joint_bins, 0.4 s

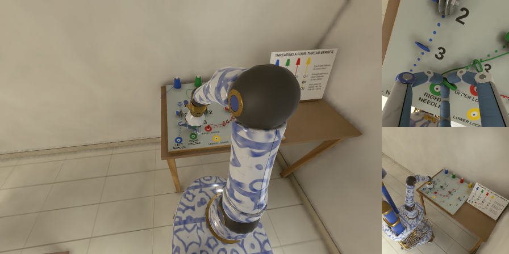R joints -8 13 2 121 5 35 100, 470 80 803, 19 8 -98, -7 -99 -10, 11, tips 0 -14 132, 12 6 133, -11 6 133. Torso joints 367. Base. Head -6 51. Camera 15 143 1386, 62 -7 -78, -11 -99 0

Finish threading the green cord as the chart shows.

122 121 121 140 138 112 169 0 128 128 128 128 128 128 128 128 128 128 128 128 128 128 128
